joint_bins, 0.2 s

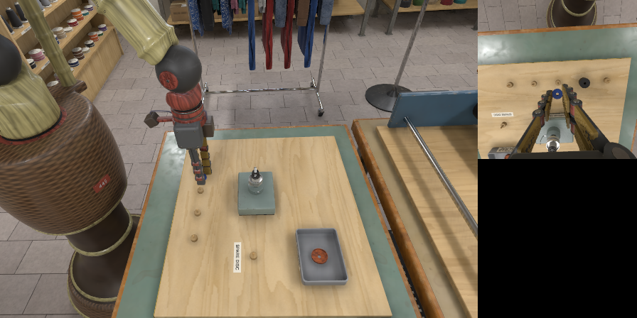R joints -7 11 34 99 0 36 -18, 540 58 86, 0 0 -100, -42 91 0, 21. Torso joints 258. Camera 864 -331 623, -34 62 -71, 90 43 -6

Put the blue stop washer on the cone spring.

126 134 118 114 128 146 130 29 128
